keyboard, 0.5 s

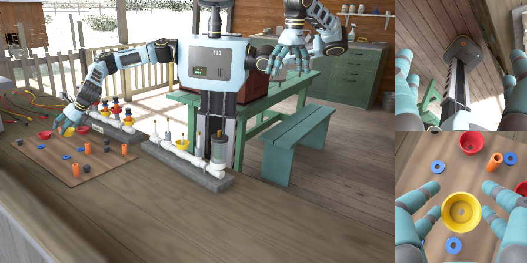R -529 490 1138, -62 75 21, 32 -1 95, 49, tips 18 -33 131, 19 32 131, -19 33 131, -19 -33 131. L 310 211 1018, 0 100 0, -93 0 -38, 112, tips 19 66 131, 19 -66 131, -19 -66 131, -19 66 131. Base. Camera 1465, 1 40 92, 100 -3 0

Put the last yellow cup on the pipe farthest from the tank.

R> d44 r14 s24 q21
